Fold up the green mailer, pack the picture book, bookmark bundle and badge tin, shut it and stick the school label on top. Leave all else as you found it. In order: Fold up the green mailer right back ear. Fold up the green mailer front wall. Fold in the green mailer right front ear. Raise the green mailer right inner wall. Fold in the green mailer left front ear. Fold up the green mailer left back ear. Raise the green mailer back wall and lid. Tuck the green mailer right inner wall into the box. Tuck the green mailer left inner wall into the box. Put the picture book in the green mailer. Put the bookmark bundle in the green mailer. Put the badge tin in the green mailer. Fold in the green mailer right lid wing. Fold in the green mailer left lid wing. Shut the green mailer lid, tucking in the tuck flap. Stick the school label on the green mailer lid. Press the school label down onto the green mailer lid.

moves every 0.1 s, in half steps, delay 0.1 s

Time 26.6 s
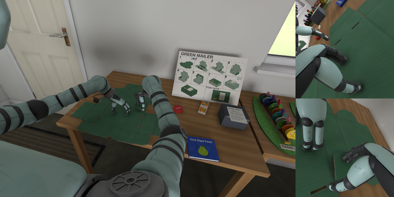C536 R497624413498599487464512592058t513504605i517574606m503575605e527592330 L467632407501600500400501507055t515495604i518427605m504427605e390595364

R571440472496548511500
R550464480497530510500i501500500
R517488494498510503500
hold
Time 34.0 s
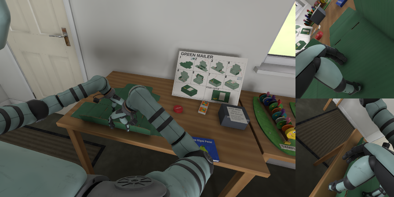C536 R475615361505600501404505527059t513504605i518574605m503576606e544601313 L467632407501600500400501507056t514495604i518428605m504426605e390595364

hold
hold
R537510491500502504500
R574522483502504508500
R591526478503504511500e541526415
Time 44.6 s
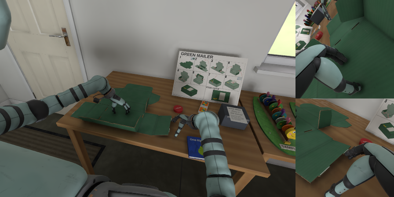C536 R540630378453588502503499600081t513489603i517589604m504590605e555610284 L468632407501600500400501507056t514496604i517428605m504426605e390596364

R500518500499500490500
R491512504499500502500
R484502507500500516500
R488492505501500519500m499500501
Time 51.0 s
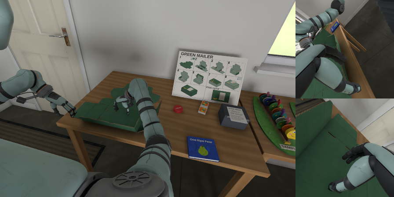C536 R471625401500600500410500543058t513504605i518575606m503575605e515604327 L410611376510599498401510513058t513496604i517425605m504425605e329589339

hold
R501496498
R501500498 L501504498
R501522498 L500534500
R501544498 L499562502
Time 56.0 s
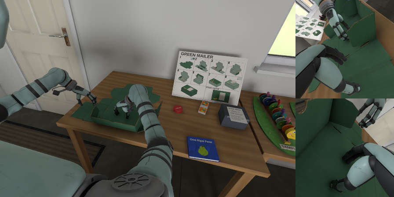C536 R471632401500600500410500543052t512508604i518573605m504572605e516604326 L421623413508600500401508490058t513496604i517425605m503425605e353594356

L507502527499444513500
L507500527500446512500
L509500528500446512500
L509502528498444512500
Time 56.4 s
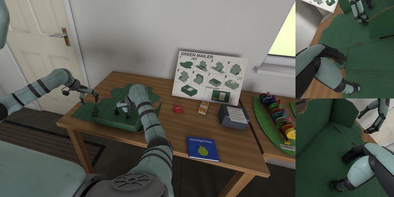C536 R471632401500600500410500543052t512508604i518573605m504572605e516604326 L421624420498600500413498450058t513496604i517425605m503425605e353593357

L509502528498444512500
L507502527499444513500
L507502527499444513500
L506500522501458510500
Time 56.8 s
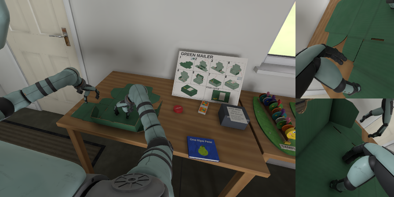C536 R471632401500600500410500543052t512508604i518573605m504572605e516604326 L422625426489599496443490419058t513496604i517425605m503425605e359591361

L505500512501480505500
L503500502
hold
hold
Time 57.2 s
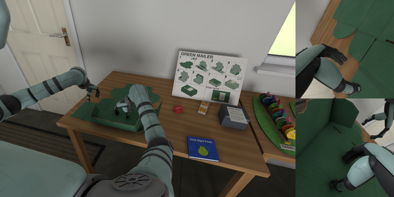C536 R471632401500600500410500543052t512508604i518573605m504572605e516604326 L423625429485599494460488409058t513496604i517425605m503425605e364590363

L500520500
L502540501
L503536499
L503522499
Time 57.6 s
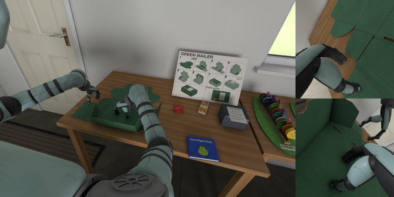C536 R471632401500600500410500543052t512508604i518573605m504572605e516604326 L423630429485599494460488409058t513496604i517425605m503425605e364592363

L505512499
L508506498
L511504497497500501500i501500500
L513504498
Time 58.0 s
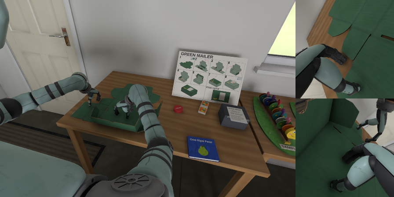C536 R471632401500600501410500543052t512508604i518573605m503573605e516604326 L424632429486599494460489409058t513496604i516426605m503425605e365593362

L510500499497500498500i502500500
L506496497495500493500
L505488499494500487500i503499501
L507476500491498483500i503499501
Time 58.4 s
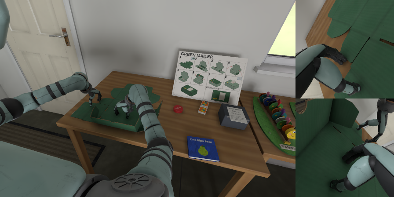C536 R471632401500600500410500543052t512508604i518573605m504572605e516604326 L425632428488599492460488409058t513496604i516426605m503425605e365593362

L511468497488498477500
L515466497486498471500i504498500
L524464495489498475500i504498500
L531462490492500482500
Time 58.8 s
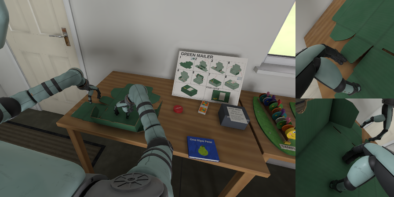C536 R471632401500600500410500543052t513507604i518572605m504572605e516604326 L426626428505599485461488409058t513496604i516426606m503425605e363592362

L539466488494504487500
L545472489493508489500i505498500
L550480489497518498500
L553490489502528508500i506497500
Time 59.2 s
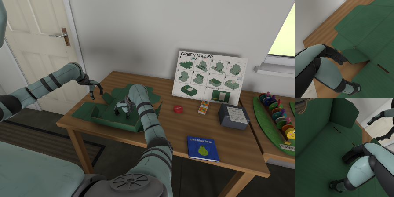C536 R471632401500600501410500543052t512507604i517572605m503571605e516604326 L432617427516597481459489409058t513496604i516426605m503425605e365590364

L554502490504532514500i505497500
L553512489505532515500
L547522490505532515500i502499500
L542528494505532515500i499501500
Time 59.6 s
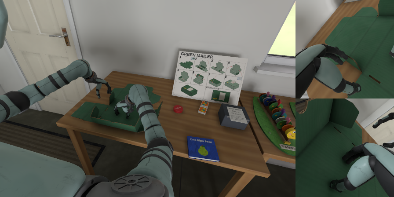C536 R471632401500600501410500543052t512508604i517573605m503572605e516604326 L443615425505599484442490419059t513496604i523423605m503425605e373587367

L539526497504532509500
L534528497501528503500i498501500
L529532498500526500500i498501501
L523532499500524500500i498501501
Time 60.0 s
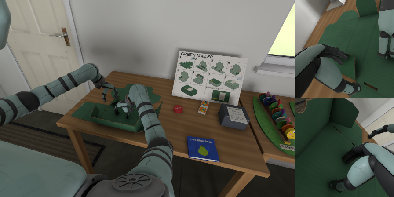C536 R471632401500600500410500543052t513507604i518573605m504572605e516604326 L451622424495599487426488434059t513496604i522424605m503425605e382588367

L517528498500516500500i497501500
L513522498i497501500
L504514500
L500500500500498500500i498500500
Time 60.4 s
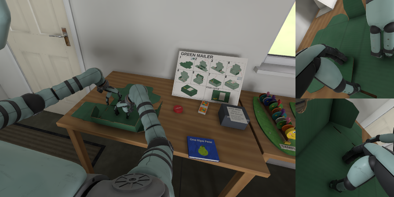C536 R471632401500600500410500543052t513507604i518573605m504572605e516604326 L455628424494599487418488444058t513496604i518426606m503425605e386590367

L486470501500486500500
L467440502500470500500
L440432507494456494500
L424440512490452490500i501500500
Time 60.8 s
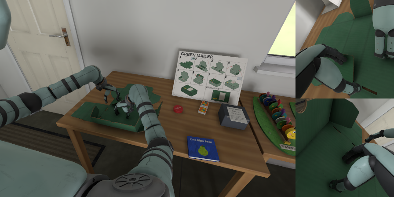C536 R471632401500600500410500543052t513507604i518573605m504572605e516604326 L451622424496599487425488435058t513496604i516426606m503425605e382588367

L448466510492468493500
L485488503
hold
hold
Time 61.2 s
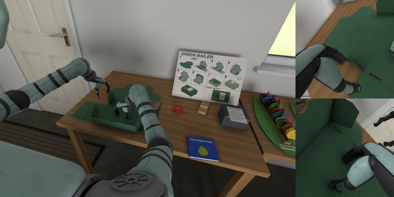C536 R471632401500600500410500543052t513507604i518573605m504572605e516604326 L441613425504598482442488420058t513496604i517426606m503425605e372586367

hold
hold
L501500503
L501502503
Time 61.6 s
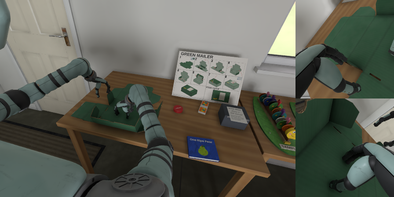C536 R471632401500600500410500543052t513507604i518573605m504572605e516604326 L441614425504598482442488420058t513496604i517426606m503425605e372586367

hold
L502500501
hold
hold
L503476502504508500500t500494501i500504500m500505501
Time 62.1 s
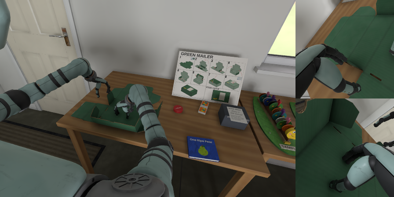C536 R471632401500600500410500543052t513507604i518573605m504572605e516604326 L441614425504598482442488420058t513496604i517426606m503425605e372586367

L505456503507518500500
L508470507512532500500t500495500m500505500
L508492509515542502500t500497500i501504500m500505500
L510500510516546500500t500498500i501504500m500505500
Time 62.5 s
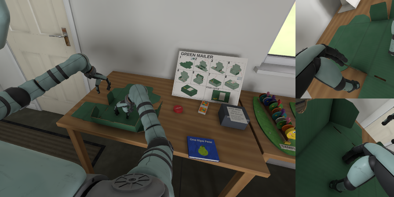C536 R471632401500600500410500543052t513507604i518573605m504572605e516604326 L442608427501599489428493431048t513490605i517430606m504430605e373584368

L510504510517546498500t500496500i500504500m500505500
L510504510517546498500i500505500m500504500
L510504510518546501500t500496500i500505500m500504500
L511504509518546501500t500496500
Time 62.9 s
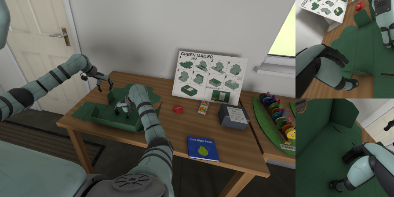C536 R471632401500600500410500543052t513507604i518573605m504572605e516604326 L444609429500600502408501460039t513487605i518435606m504436605e376585368

L508502509519546499500t500492499i500506499m500503499
L508502509519546499500t500498500i500503500m500502500
L508504509518546501500t500496499i500504499
L508504509518546501500t501484496i499511498m500506499
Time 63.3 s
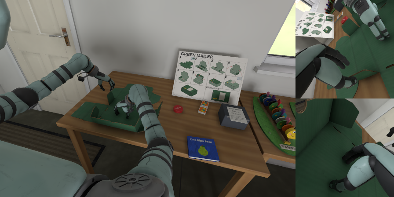C536 R471632401500600500410500543052t513507604i518573605m504572605e516604326 L446609432504599515400504495029t513482604i518440605m504439605e380584369

L508504509516542500500t500496500i500503500m500501500
L506500506510526499500t501485496i500509498m500506498
Lt499507502i500494501m500499501
hold
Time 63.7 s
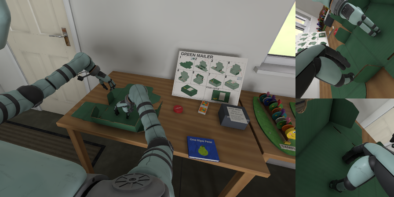C536 R471632401500600500410500543052t513507604i518573605m504572605e516604326 L447610433509597523402504520012t514470602i518448604m504443604e385582370

hold
L502524501499500502500t500503501i500499501m500501500
L503544499t500498500i500502500m500503500
L504544500500502500500t500495499i500502499m500502499
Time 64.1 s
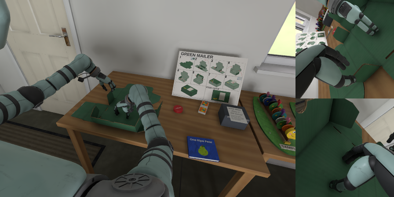C536 R471632401500600500410500543052t513507604i518573605m504572605e516604326 L447614434508597523402504520024t512479605i517442606m504442605e386583370

L503534499t501489498i500505499m500503499
L503518499t500497500i500501500m500501500
Lt501493498i500505499m500503499
Lt500505501i500500501m500500501
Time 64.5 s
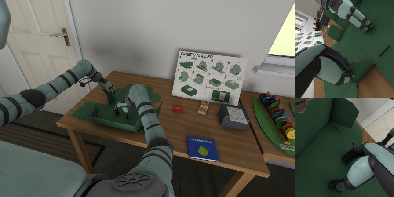C536 R471632401500600500410500543052t513507604i518573605m504572605e516604326 L448620433509597523402504521014t513472604i517445605m504445605e387586369

Lt500502501i500500501m500502501
Lt500501500i500499500m500499500
Lt500493498i500504499m500502499
Lt499500500i500501500m500501500
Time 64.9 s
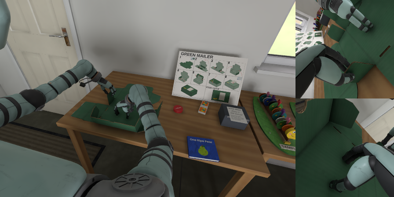C536 R471632401500600500410500543052t513507604i518573605m504572605e516604326 L448620433509597523402504521012t513471604i517447605m504446605e387586369

Lt500495499i500504499m500503499
Lt501490497i500507498m500505499
Lt502485494i500511496m500506498
Lt501487495
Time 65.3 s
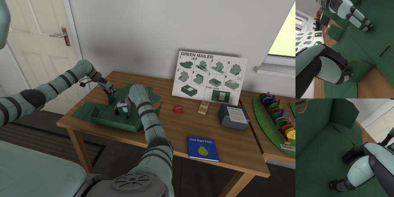C536 R471632401500600500410500543052t513507604i518573605m504572605e516604326 L448620433509597523402504521002t513465602i517452604m504450604e387586369

Li500507497m500503499
Lm500503499
Li499508497m500504499
Lt501490496
hold
L499496495502500501500
L496492486504500500500
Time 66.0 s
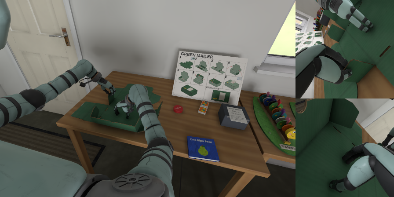C536 R471632401500600500410500543052t513507604i518573605m504572605e516604326 L448620433509597523402504521000t513464602i517453604m503452604e387586368

L496490479505500499500
L494492474507500500500
L494492467507500500500
L493494464507500500500t503489495i500508497m500504498
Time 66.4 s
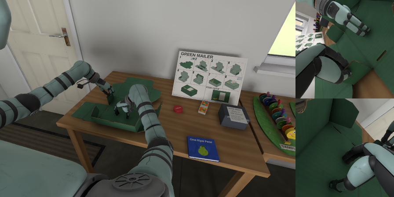C536 R471632401500600500410500543052t513507604i518573605m504572605e516604326 L447618429509595528402503521000t512464602i517453604m503452604e381590367

L492500461507500500500
L492504458509500500500
L492508461510500499500e473534475
L493512464508500498500
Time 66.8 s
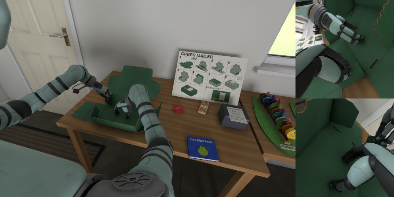C536 R471632401500600500410500543052t513507604i518573605m504572605e516604326 L445618421509593535402501521000t511464602i518453604m503452604e372596363

L495518465507500500500
L493522468509500500500
L494524474507500500500t505488495i499509497
L495526476507502500500
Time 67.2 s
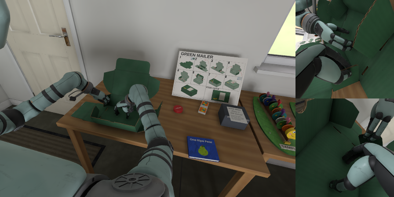C536 R471632401500600500410500543052t513507604i518573605m504572605e516604326 L443622414510590542402501521000t511464602i518453604m503453604e367602357

L496528479507500500500
L498528483506500501500
L499518490
L499508497502500501500
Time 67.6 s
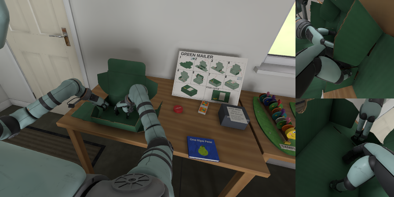C536 R471632401500600500410500543052t513507604i518573605m504572605e516604326 L443627410510588547402500521000t512464602i517453604m503453603e364608352

hold
hold
R504508498 L502502501
R504490498
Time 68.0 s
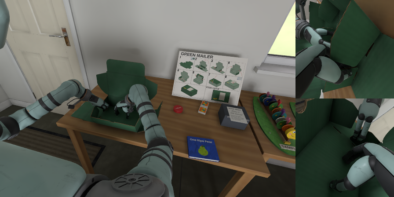C536 R471632401500600500410500543052t513508604i518573605m504572605e516604326 L442627410510587548402500521000t513464602i517453604m503453603e363608351

R501456498t500495500i500502500m500503500
R497420498t500498500i500501500
R493406492m500501500
R494410483500498500500
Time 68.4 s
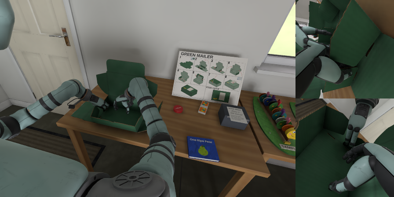C536 R471621401500600500410500543058t513504604i518574605m504575605e518601328 L443628410510587548402500521000t513464602i517453604m503453603e363608351

R490434457498494499500
R487462430498490496500
R483484412498488496500
R482494402497486498500e528524472
